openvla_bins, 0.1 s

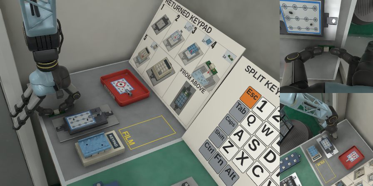R -271 59 934, -5 77 63, -88 26 -39, 19, tips 0 -23 158, 30 125 157, 0 20 160, -30 124 158. Camera 661, 5 -77 -64

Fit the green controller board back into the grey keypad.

128 128 128 128 128 128 27 128 131 128 128 128 128 128 126 128 128 128 128
